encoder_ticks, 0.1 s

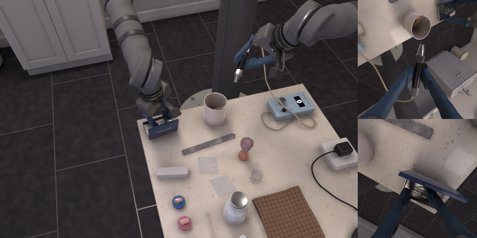R joints 76 12 -96 53 -117 95 -61, 610 -80 787, -16 4 -99, 95 -27 -16, 35. L joints 70 51 -72 108 -98 91 -150, 444 118 961, -22 -54 -81, 14 -84 53, 17. Camera 1153 206 1611, -55 -23 -80, -36 93 -2
2912,2183,954,2655,720,3134,1349,35,2842,2626,1226,3277,933,3084,338,17

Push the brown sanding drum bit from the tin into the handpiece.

2911,2182,954,2651,721,3133,1347,35,2842,2626,1226,3276,934,3085,337,0
